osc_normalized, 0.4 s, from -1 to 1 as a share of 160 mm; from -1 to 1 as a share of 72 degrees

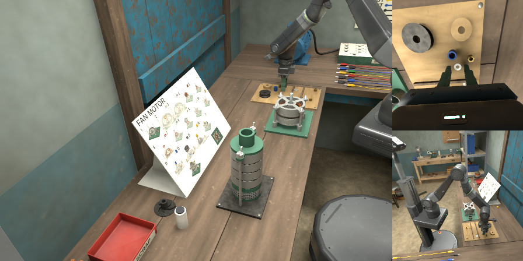R 585 -59 29, 0 0 -100, 38 -92 0, 31. Base. Camera -145 1156 726, 63 -54 -56, -69 -72 -9

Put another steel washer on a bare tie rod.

[0.001, -0.004, -0.047, 0.000, 0.000, 0.000, 0.51, 0.000, 0.000, 0.000]
